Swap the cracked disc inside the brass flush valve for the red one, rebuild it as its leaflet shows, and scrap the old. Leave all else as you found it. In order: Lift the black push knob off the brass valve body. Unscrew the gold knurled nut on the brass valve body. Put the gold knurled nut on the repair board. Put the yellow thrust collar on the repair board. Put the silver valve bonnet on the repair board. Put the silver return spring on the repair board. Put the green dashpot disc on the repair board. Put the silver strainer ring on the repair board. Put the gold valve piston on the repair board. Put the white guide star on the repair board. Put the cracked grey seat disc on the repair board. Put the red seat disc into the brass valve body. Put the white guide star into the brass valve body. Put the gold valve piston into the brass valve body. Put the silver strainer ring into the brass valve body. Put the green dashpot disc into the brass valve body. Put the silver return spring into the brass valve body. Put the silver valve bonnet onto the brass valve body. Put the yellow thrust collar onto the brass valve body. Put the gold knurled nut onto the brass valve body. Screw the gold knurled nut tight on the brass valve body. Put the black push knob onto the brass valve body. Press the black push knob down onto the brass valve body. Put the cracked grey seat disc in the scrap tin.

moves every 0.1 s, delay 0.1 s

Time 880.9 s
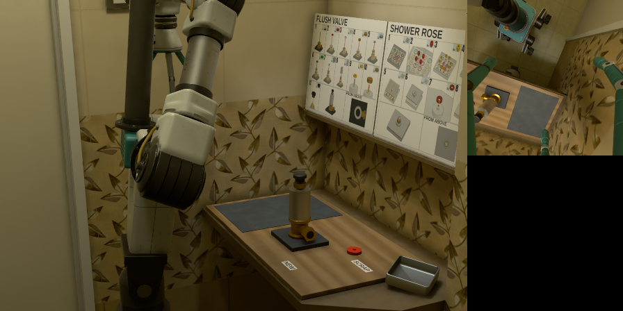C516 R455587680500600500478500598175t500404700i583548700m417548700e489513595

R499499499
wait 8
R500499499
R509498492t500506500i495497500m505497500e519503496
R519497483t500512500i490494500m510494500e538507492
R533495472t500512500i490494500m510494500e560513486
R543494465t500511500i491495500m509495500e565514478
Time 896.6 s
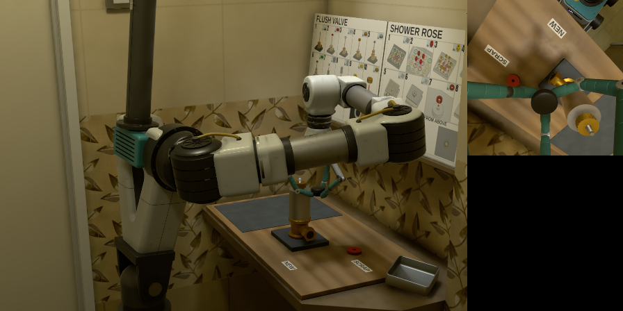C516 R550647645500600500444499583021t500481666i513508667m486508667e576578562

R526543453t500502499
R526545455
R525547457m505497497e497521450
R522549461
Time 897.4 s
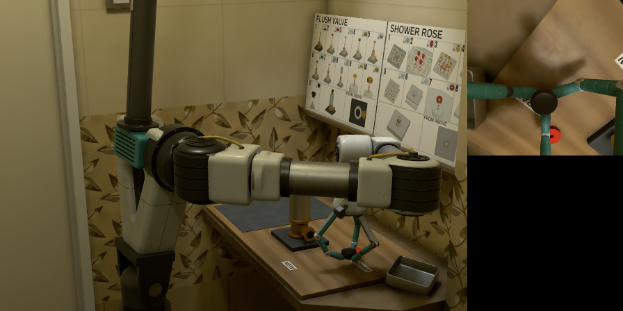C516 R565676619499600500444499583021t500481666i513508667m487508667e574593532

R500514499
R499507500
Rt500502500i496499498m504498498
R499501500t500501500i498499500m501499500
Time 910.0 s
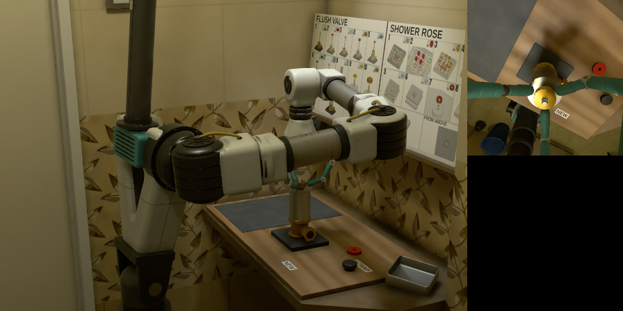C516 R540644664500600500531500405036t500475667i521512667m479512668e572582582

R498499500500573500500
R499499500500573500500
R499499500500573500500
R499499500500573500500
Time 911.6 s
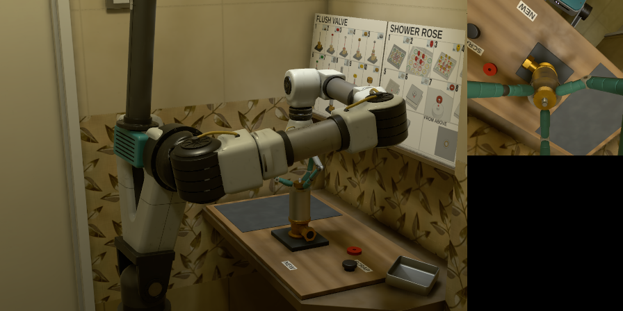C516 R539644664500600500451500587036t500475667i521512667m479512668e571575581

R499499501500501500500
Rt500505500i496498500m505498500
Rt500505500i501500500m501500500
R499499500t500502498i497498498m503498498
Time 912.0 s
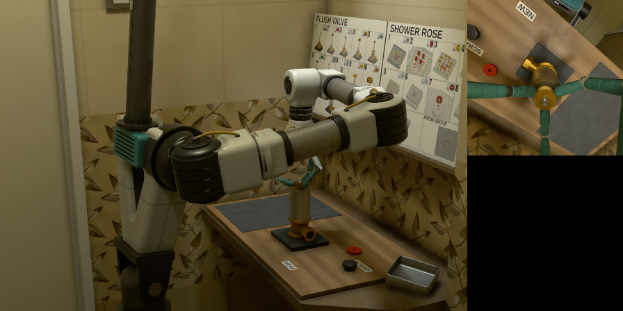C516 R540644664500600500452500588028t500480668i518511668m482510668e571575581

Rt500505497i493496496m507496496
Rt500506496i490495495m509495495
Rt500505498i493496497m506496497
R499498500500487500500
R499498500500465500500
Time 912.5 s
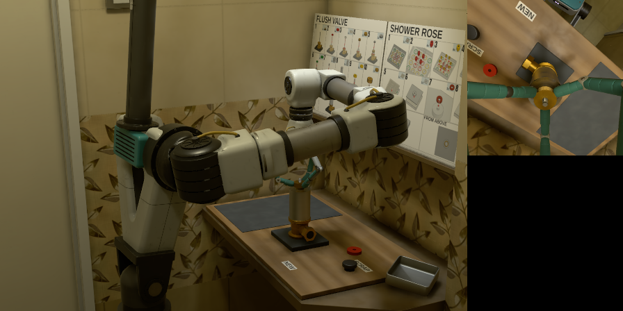C516 R540644664500600500452500588026t500481667i517510667m483510667e571575581

R499499500500444500500
R499499501500433500500
R498498501500429500500
R498498501500427499500
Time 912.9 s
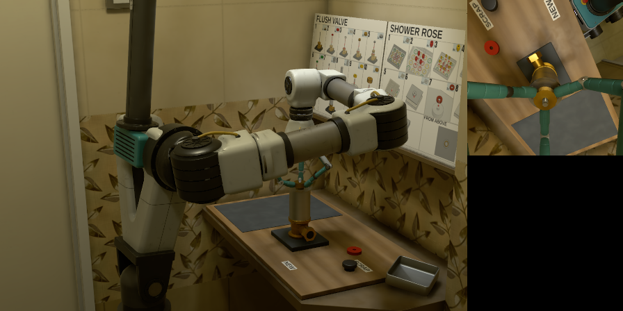C516 R540644664499600500415499553026t500481667i517510667m483509667e572577581

R498499501500427499500t500506497i492496497m508496496
R498499501500427500500t500506496i491495496m509496495
R498498500500427500500t500507496m510496495
R498498500500427500500
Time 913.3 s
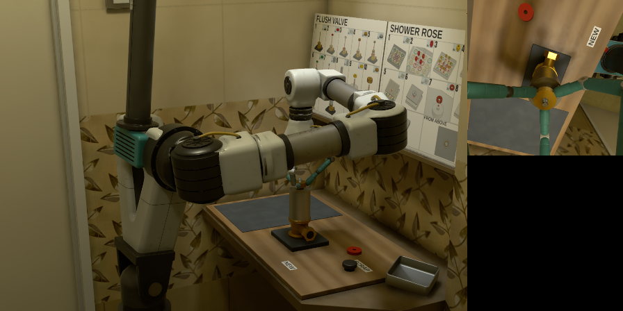C516 R540644664500600500404500473026t500481667i517510667m483509667e572580582

R498498500500426500500
R498498500500426500500
R498498500500426499500e500502500
R498498500501427499500
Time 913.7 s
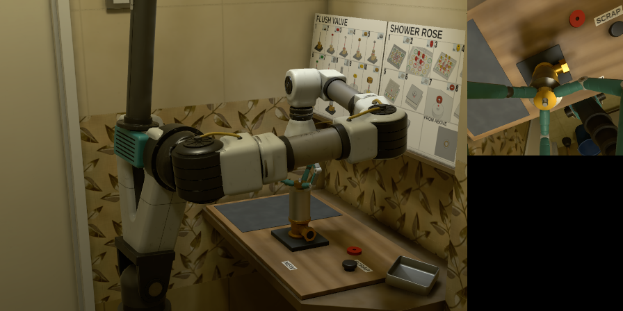C516 R540644664499600500456499410026t500481666i517510667m483509667e572582582

R498498500501427500500
R498498500500427500500
R498499500500427500500
R498498500500427500500
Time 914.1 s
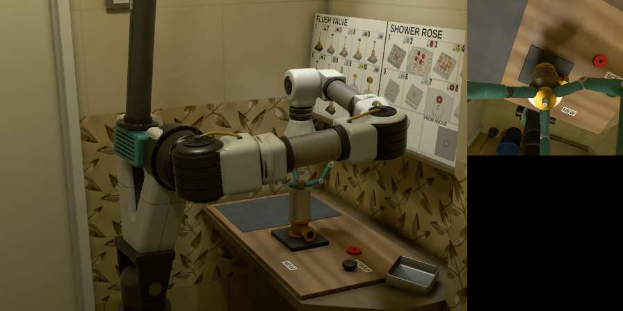C516 R540644664500600500537500407026t500481666i517510667m483509667e572583582

R498498500500427500500
R499498500500427500500
R499498500501427500500
R499498500501427500500
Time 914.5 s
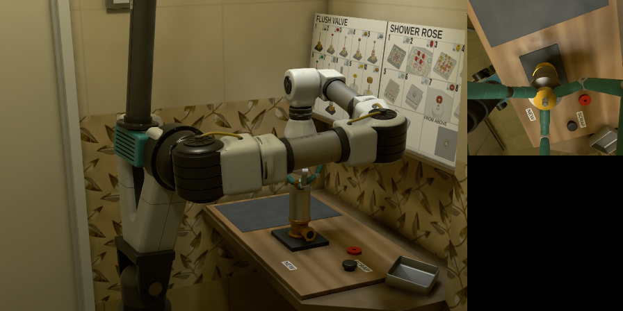C516 R540644664500600500594500465026t500481666i517510667m483509667e572584583

R499498500501426500500
R499498500500426500500
R499498500500427500500
R499497500500427500500
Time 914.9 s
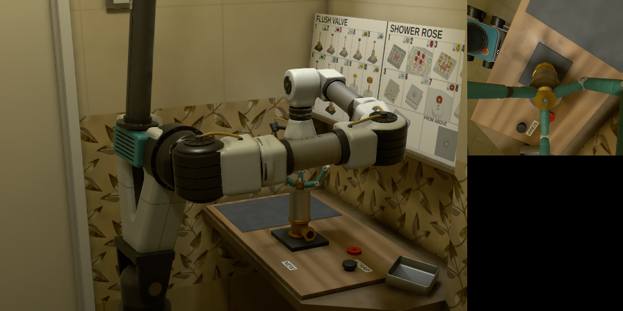C516 R540644664500600500588500547026t500481666i517510667m483509667e572586583

R499497500500427500500
R499496500500427500500
R499496500500439500500
R499496500500461500500
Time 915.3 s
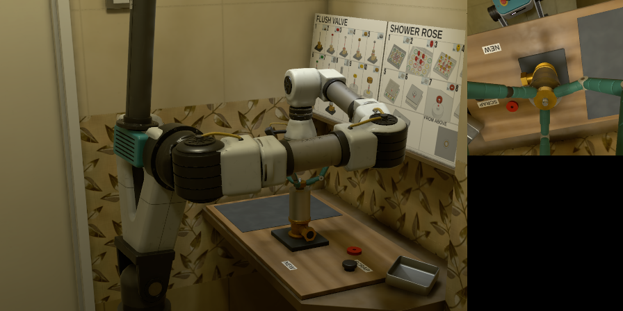C516 R540643664500600500525500597026t500481666i517510667m483509667e572587583

hold
hold
Rt500506497i491494495
hold
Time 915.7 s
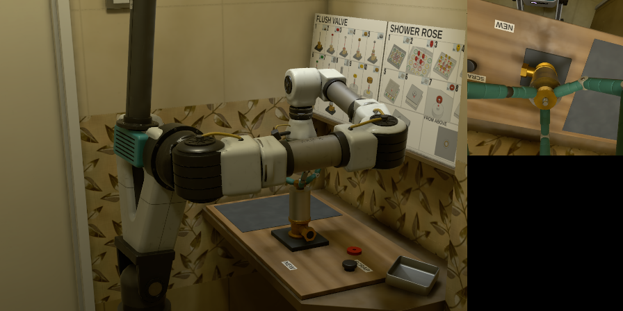C516 R540643664500600500491500600026t500481666i517510667m483510667e572587583

Rt500505498i493496496m507497496
Rt500502499i497499499m503499499
Rt500499500i500501500m499500500
Ri501501500m499501500
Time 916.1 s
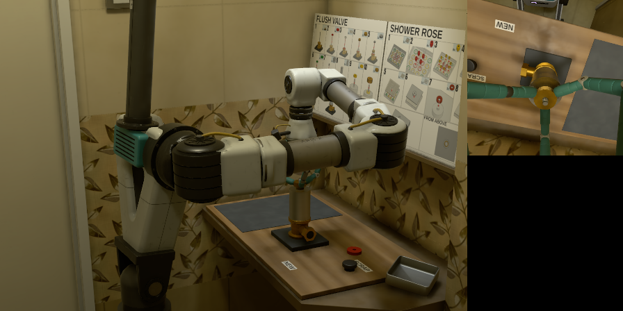C516 R540643664500600500491500600027t500481667i517510668m483510668e572587583

Rt500498499i501501499m498501499
Rt500498499i502501499m498501499
Rt500497500m498501500
Rt500498500
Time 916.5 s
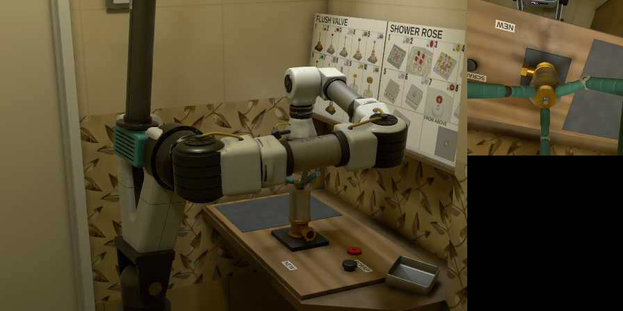C516 R540643664500600500491500600031t500479666i519512668m481511667e572587583

R498500501500504500500t500499501i501500500m498501500
R498500501500523500500t500499501m499501500e500497500
R498500500500546500500
R499499500500562500500
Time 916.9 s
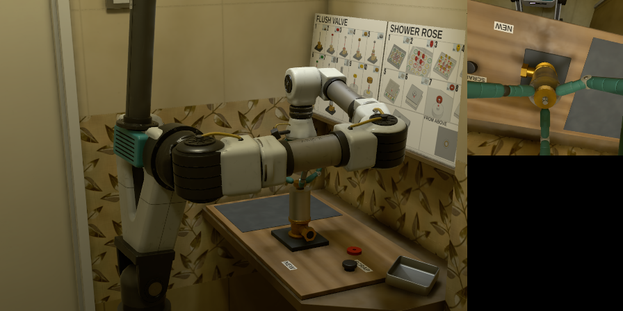C516 R540643664499600500498500600035t500476667i521512667m479512667e572587583

R499499500500570500500
R498499500500572500500
R498499501500573500500
R498499500500573500500
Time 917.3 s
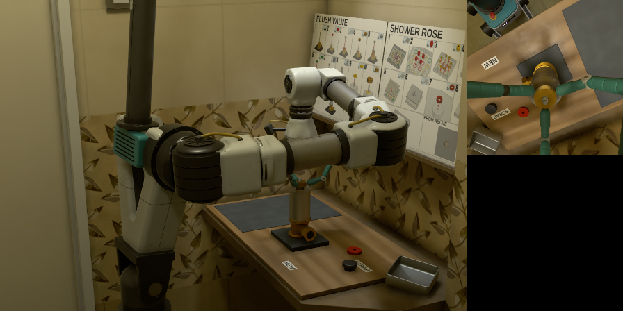C516 R540643664500600500566500575036t500476667i521512667m479512667e572585583

R498499500500573500500
R499499500499573500500
R499499500500573500500
R499499501500573500500e500496499
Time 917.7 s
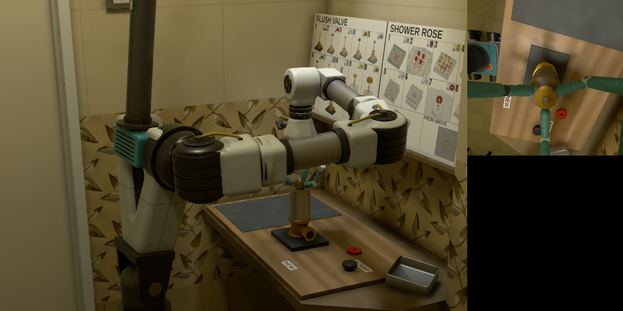C516 R540643664500600500600500501036t500476667i521512667m479512667e572585583

R499499500500573500500
R498499500500573500500
R498500500500573500500
R498500501500573500500
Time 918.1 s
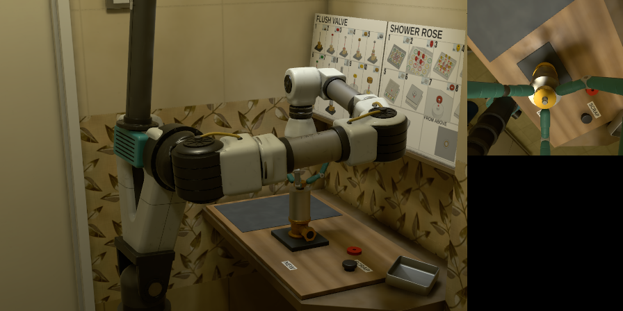C516 R540643664500600500568500426036t500476667i521512667m479512667e572583582

R499500501500573500500
R499499500499573500500e500493498
R499499500499573500500
R498499500500574500500
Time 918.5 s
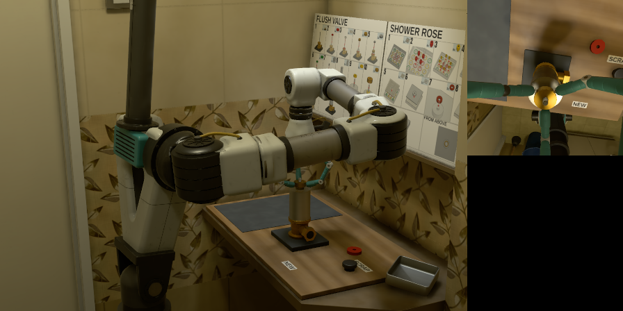C516 R540643664500600500491500400036t500476667i521512667m479512667e572582582

R498499500500574500500
R498499500500573500500
R499499500500573500500
R499499501499573500500
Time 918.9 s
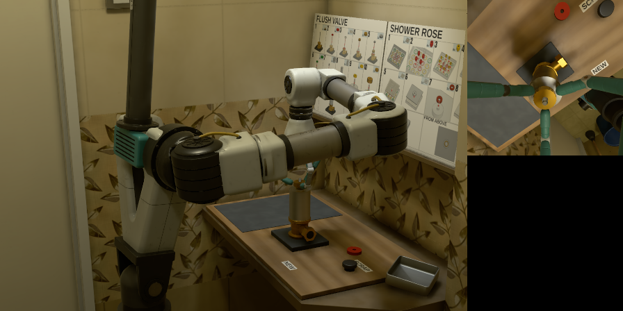C516 R540643664500600500426500433036t500476667i521512667m479512667e572580582

R499499500499573500500
R499499501499573500500
R498500500500573500500
R498500500500573500500
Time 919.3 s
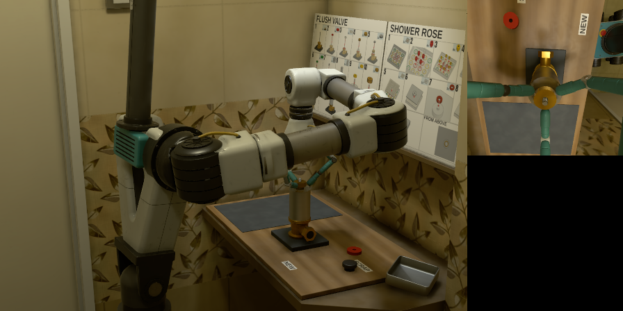C516 R540643664500600500400500510036t500476667i521512667m479512667e572578582

R498500500500569500500
R499499500500550500500
R499499501500528500500
hold
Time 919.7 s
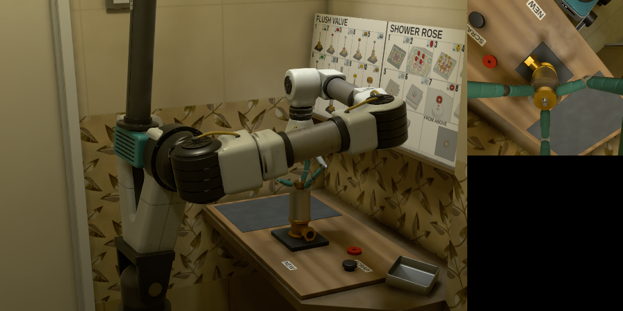C516 R540644664500600500443500582036t500476667i521512667m479512667e571576581

Rt500503500i498499500m502498500
Rt500505500i496498500m504497500
hold
Rt500505500i496498500m504498500
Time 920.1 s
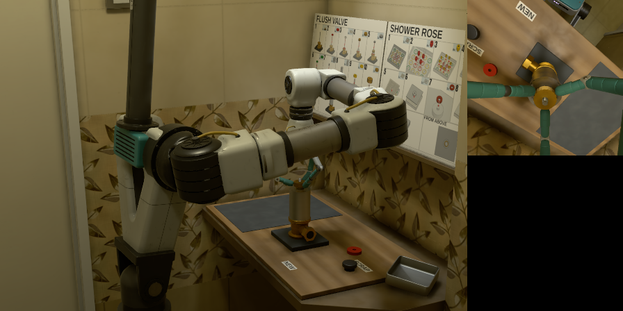C516 R540643664500600500452499588031t500479667i519511667m481511667e571576581

R498499500t500501500i500499500m501500500
Rt500503498i497498498m504498498
Rt500506496i493496496m508496496
Rt500509495i490494495m510494494
R498498500500496499500t500508496
R498498500500477499500e500500500
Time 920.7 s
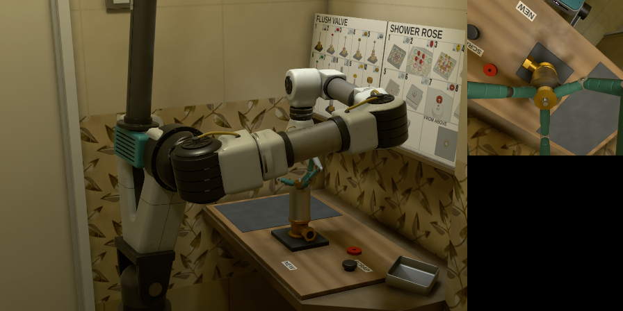C516 R540644664499600500451499587026t500481667i517510667m483509667e572576581

R498498500500454499500i492495496
R498498500500437500500t500505498i495496498m507497497
R498498500500430500500
R498498500500428500500
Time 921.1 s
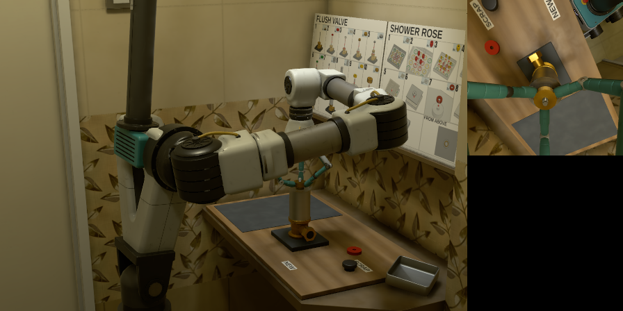C516 R540644664500600500421500561026t500481667i516510667m483509667e572577581

R498498500500427499500t500506497i494496496m508497496
R498499500500427499500i493495496m509496496
R499498500500427499500t500508496i492494495m510496495
R499498500500427500500
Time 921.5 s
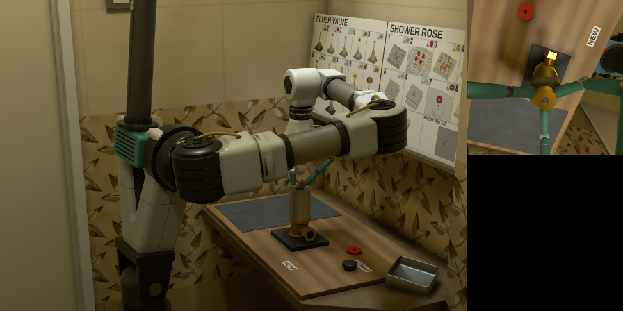C516 R540643664500600500404500473026t500481667i517510667m483509667e572579582

R499498500500427500500
R499498500500427500500t500507496e501503498
R499498500501427500500
R499498500500427500500
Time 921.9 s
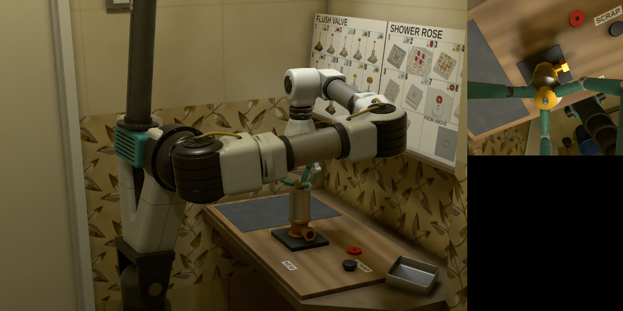C516 R540643664500600500455500411026t500481667i517510667m483509667e572581582

R499498500500427500500
R499498500500426500500
R499498500501426500500
R499498500501427500500
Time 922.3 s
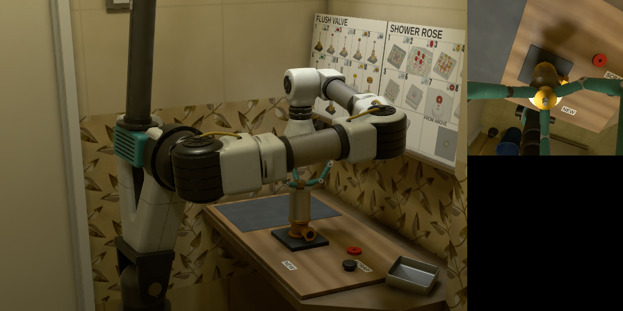C516 R540643664500600499537499407026t500481667i517510667m483509667e572582583

R499498500501427500500
R499498501500427500500
R499498501500427500500
R499498501500427500500
